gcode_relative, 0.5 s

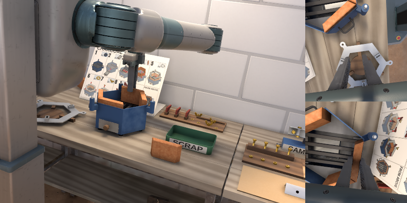R 565 -81 148, 0 0 -100, 100 -1 0, 19. L 395 120 187, 0 0 -100, -100 1 0, 32. Base. Camera -647 -620 589, 88 31 -35, 37 -92 11

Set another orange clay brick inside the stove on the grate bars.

T1 G91 G1 X-0.1 Y0.6 Z-1.3 A-0.2 B0.0 C-0.1 S32.5
